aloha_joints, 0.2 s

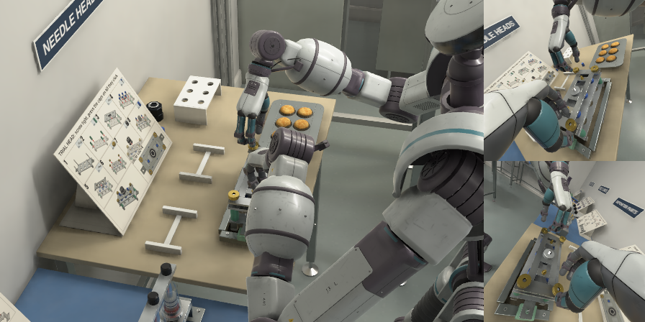R joints 35 39 -13 109 78 -95 -46, 576 -241 169, 2 0 -100, 15 99 0, 38, tips 21 29 153, 34 87 155, 9 87 155. L joints 48 32 -56 135 31 -92 40, 464 -31 167, 0 1 -100, -83 56 0, 38, tips 21 -29 153, 34 -87 155, 9 -87 154. Torso joints 554. Base. Camera 41 1201 1349, 28 -72 -64, -94 -35 -3
[0.835, 0.552, -0.973, 2.362, 0.534, -1.604, 0.700, 0.32, 0.021, -0.029, 0.153, 0.034, -0.087, 0.155, 0.009, -0.087, 0.154, 0.619, 0.680, -0.232, 1.908, 1.367, -1.662, -0.808, 0.32, 0.021, 0.029, 0.153, 0.034, 0.087, 0.155, 0.009, 0.087, 0.155, 0.554, 0.000, 0.000, 0.000]

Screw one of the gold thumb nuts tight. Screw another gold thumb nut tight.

[0.823, 0.552, -0.983, 2.353, 0.518, -1.588, 0.697, 0.32, 0.021, -0.029, 0.153, 0.034, -0.086, 0.155, 0.009, -0.087, 0.154, 0.609, 0.679, -0.235, 1.899, 1.360, -1.651, -0.823, 0.32, 0.021, 0.029, 0.153, 0.034, 0.087, 0.155, 0.009, 0.087, 0.155, 0.554, 0.000, 0.000, 0.000]
